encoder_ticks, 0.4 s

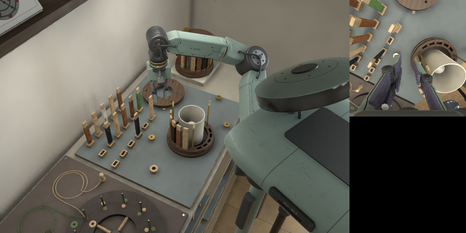R joints 46 119 -66 99 -55 107 -86, 632 93 1080, -2 0 -100, -49 -87 1, 24. Torso joints 600. Base. Camera -141 603 1916, 56 -42 -72, -60 -80 0
2576,3403,1302,3177,1421,3261,1065,24,600,0,0,2048

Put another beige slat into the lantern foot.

2505,3382,1206,3062,1345,3239,1355,24,600,0,0,2048
